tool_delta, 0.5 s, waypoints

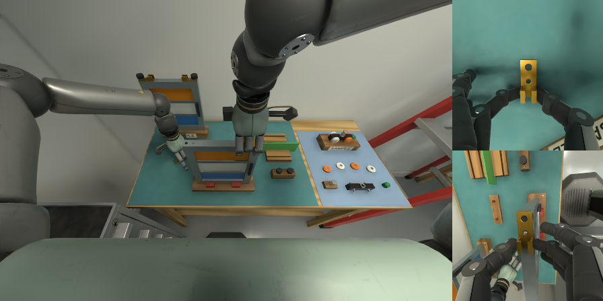R 56 331 266, 5 99 15, 1 15 -99, 18, tips 0 -22 146, 23 26 147, 0 14 143, -23 26 146. L -223 631 412, 1 100 0, -66 1 75, 16, tips 0 19 144, 23 -77 145, 0 -15 145, -23 -87 141. Base. Head 0 55. Camera 647, 0 82 57, 100 0 0

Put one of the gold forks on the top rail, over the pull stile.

R500499497500500500515t500491499i500507500m500510501r500507500 L500500501500501500485t500482492i500500500m500526487r500500500 B500500500
